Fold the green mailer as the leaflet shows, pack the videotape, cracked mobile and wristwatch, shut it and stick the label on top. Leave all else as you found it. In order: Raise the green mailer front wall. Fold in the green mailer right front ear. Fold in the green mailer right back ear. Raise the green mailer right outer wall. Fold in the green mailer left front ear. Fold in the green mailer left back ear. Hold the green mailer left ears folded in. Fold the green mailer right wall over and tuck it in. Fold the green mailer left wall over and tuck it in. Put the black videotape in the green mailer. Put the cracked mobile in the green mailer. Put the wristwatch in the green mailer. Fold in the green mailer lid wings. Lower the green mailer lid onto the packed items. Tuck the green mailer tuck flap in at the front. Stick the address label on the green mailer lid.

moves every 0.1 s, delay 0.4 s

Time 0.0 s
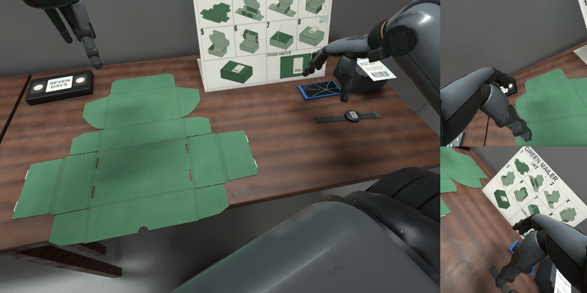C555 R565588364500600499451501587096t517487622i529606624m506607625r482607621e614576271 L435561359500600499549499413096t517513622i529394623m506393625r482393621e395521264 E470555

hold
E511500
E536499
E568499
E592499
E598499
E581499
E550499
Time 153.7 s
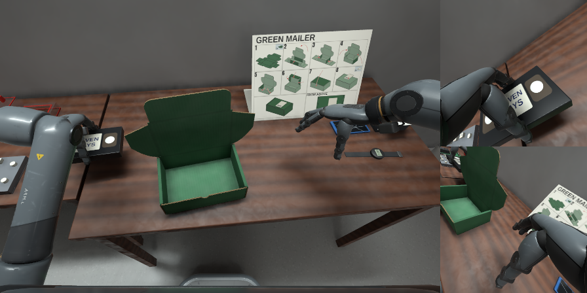C555 R567617342479596484441501580096t517487622i529606623m506607625r482607621e625536255 L405627351501600500520500402096t517515621i529395624m506399625r483398622e411615245 E500554

R517500498500504500500 L521499522501504500500i500518504r499508501 B491500524
R518500497500505500500 L523499522500505500500i500518504r499508502 B490500524
R519500496500505500500 L523499522500505500500i500518504r499508502 B490500524
R519499495500505500500 L523499521500505500500i500518504r499508502 B491500524
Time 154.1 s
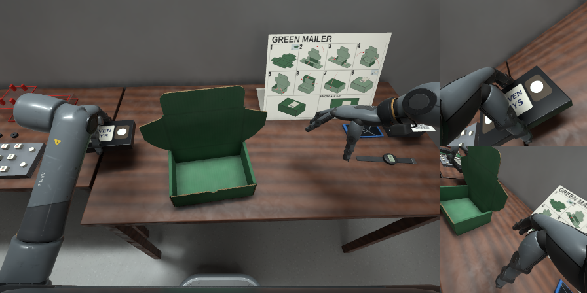C555 R573617341478596485445500584096t517487622i529606623m506607625r482607621e625533253 L412628360500600499514499401096t517515621i529395624m506399625r483398621e412615254 E500554

R519499494500505500500 L524499521500505500500i500518504r499507501 B491500523
R519500495500504500500 L524499521501504500500i500518504r499507501 B491500523
R518500495500504500500 L524499520501504500500i500518504m499513500r499507501 B491500522
R517500494500504500500 L524499518500504500500i500518504r499507501 B492500522
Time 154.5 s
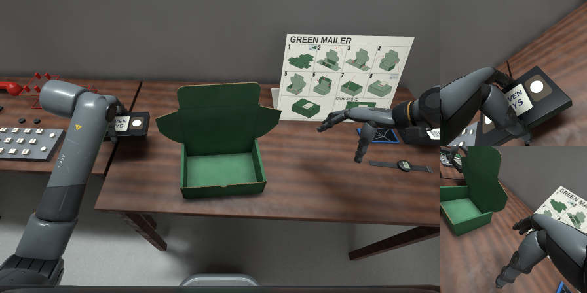C555 R581617340477596487451500587096t517487622i529606623m506607625r482607621e624529250 L422628369500600500507500400096t517515621i529395624m506399625r483398622e414613263 E500554

R517500493500504500500 L523499517500505500500i500518504r499507501 B492500520
R517500493500504500500 L522499516500504500500i500518504r499508501 B492500519
R516500493499504500500 L522499515500504500500i500518504r499508501 B493500517
R514500493499504500500 L521498513501504500500i500518504r499508501 B494500516
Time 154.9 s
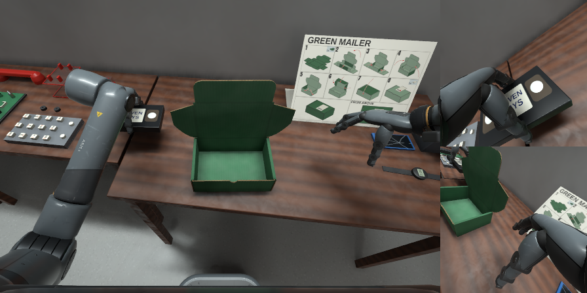C555 R589617338476596488457500590096t517487622i529606623m506607625r482607621e623525247 L432628378500600500501500400096t517515621i529395624m506399625r483398622e417612272 E500554

R513500493500504500500 L520499512501504500500i500517504r499508502 B495500514
R512500494500503500500 L518499511500503500500i500517504r499508502 B495500512
R511499494500503500500 L516499509500503500500i501517504r499508502 B496500510
R510500494 L515499507i501517504r499507501 B496500508
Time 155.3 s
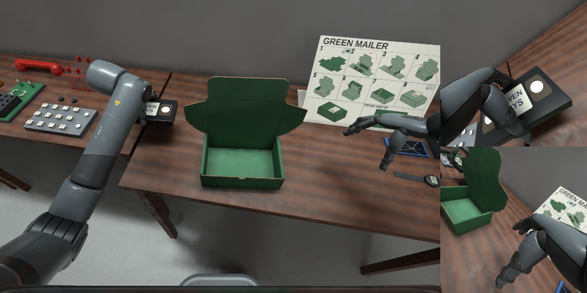C555 R596617335475596490463500593096t517487622i529606623m506607625r482607621e622522245 L442628385500600499494499400096t517515621i529395624m506399625r483398621e422609280 E500554

R508500495500502500500 L512499505500502500500i501517504r499507501 B497500506
R507500495500502500500 L510499504500502500500t502457504i501517504r499507501 B498500504
R505500495 L508499502i501517504r499508501
R504500497500501500500 L506499502500501500500i501517504r499508501
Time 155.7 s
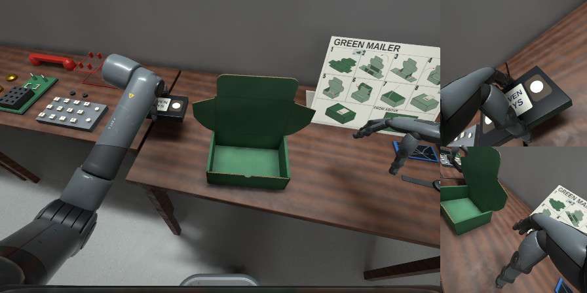C555 R602617332475596491468501595096t517487622i529606623m506607625r482607621e621519243 L450627390500600500489500401096t517515621i529395624m506399625r483398622e425607285 E500554

R503500497 L505499502i501517504r499508501
Li501517504r499508502
Li501517504r499508502
R500499499 L500499499i501517504r499508502
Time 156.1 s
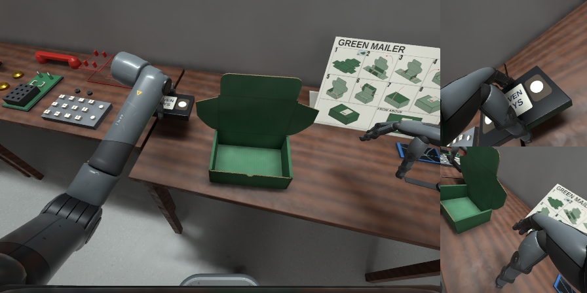C555 R605617330474596492470500596096t517487622i529606623m506607625r482607621e620518242 L455627392500600500487500401096t517515621i529395624m506399625r483398622e427606287 E500554

Li501517504r499507501
Li501517504r499507501
Li501517504m499513500r499507501
Li501517504r499508501
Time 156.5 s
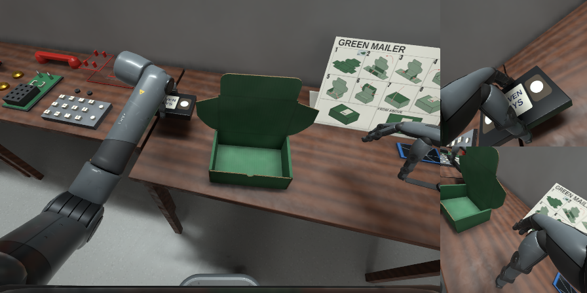C555 R605617329474596492471500596096t517487622i529606623m506607625r482607621e620517241 L456627393500600499486499401096t517515621i529395624m506399625r483398622e428606287 E500554

Li501517504r499508501
L500499492i501517504r499508501
L500498481i501516504r499508502
L499498468i501516504r499508502
L499497458i501516504r499508502
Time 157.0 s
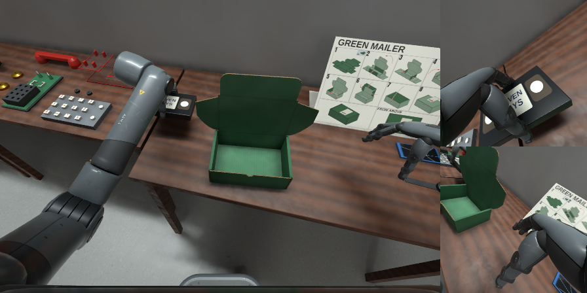C555 R606617329474596492471500596096t517487622i529606623m506607625r482607621e620517241 L456627392500600499486499401096t517515621i529395624m506399625r483398622e428606287 E500554

L500498452i501517504r498507501
L500498449i501517504m499514500r498507501
L506498450i501517504m499514500r498507501
L514498452i501516504m499514500r498508502
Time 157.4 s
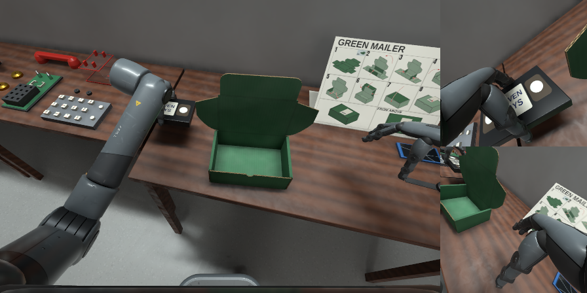C555 R606617329474596492471501596096t517487622i529606623m506607625r482607621e620517241 L456627382500600500486500401096t517515621i529395624m506399625r483398622e426610281 E500554

L527498459499499500500i501516504m499514500r498508502
L539499470i501516504m499514500r498508501
L548500481i501516504m499514500r498507501
L551500490i501516504m499514500r498507501
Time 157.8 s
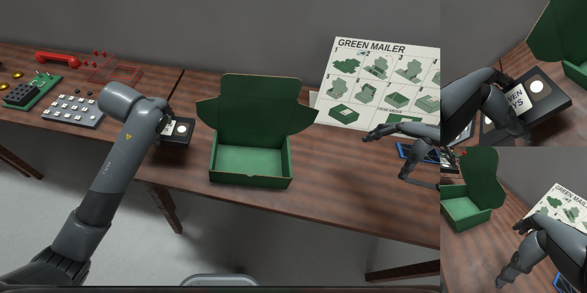C555 R606616329474596492471500596096t517487622i529606623m506607625r482607621e620517241 L458626361500600500486500401096t517515621i529395624m506399625r482398622e423617265 E500554

L552500495t501458504i501516504m499514500r498508502e519500515
L552500496500500499500i502516504m499514500r498508502e511496522
L552499496i502516504m499514500r498508501e505492528
L551499496i502516504m499514500r498507501e503488534
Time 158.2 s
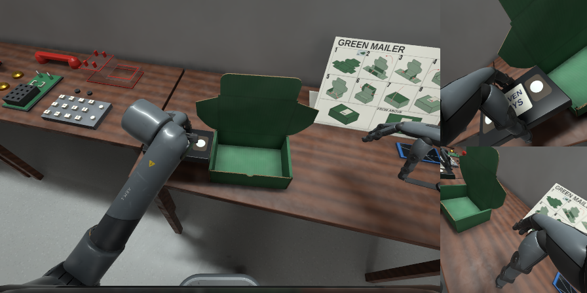C554 R606616329474596492471500596096t517487622i529606623m506607625r482607621e620517241 L475626350500600500487500401096t517515621i529395624m506399625r482398622e428620258 E500554

L551500496500499500500i502516504m499514500r498507501e509487534
L551500496i502516504m499514500r498508502e513485535
L548504499t502458504i502516504m499514500r498508502e512483535
L541510503i502516504m499514500r498508502e510482531
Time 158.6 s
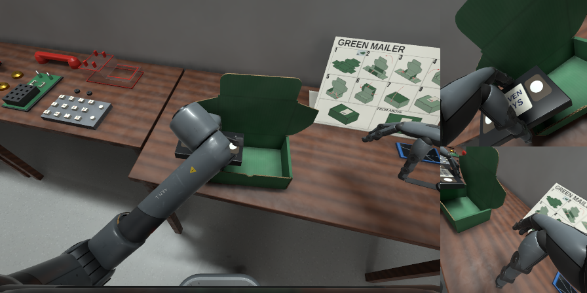C555 R606617329474596492471500596096t517487622i529606623m506607625r482607621e620517241 L497626348500600500487500401096t517515621i529395624m506399625r482398622e434618267 E500554

L529519506i502516504m499514500r498507501e505483525
L518526508i502516504m499514500r498507501e500488516
L508532507i502516504m499514500r498507501e498497504
L502535503i502516504m499514500r498508501e497503496
